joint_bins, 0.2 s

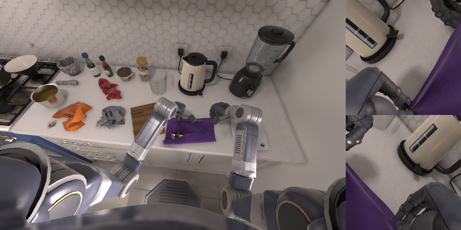R joints 2 9 3 104 17 -78 -26, 483 -175 501, 2 1 -100, 92 38 3, 0, tips 16 45 122, 21 59 125, 4 58 124, -13 55 121, -28 57 109. L joints -17 16 -11 95 -2 -77 9, 475 10 486, -5 1 -100, -94 34 5, 0, tips 15 -39 125, 24 -49 125, 8 -50 127, -10 -42 56, -22 -42 51. Torso joints 725. Base. Head 6 57. Camera 103 6 1095, 54 5 -84, 10 -100 0

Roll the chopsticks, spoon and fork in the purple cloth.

128 133 127 119 127 129 128 0 128 128 128 128 128 128 128 128 128 128 128 128 128 128 128 128 135 129 116 130 125 127 1 128 128 128 128 128 128 128 128 128 128 128 128 128 128 128 128 128 128 128 128 128
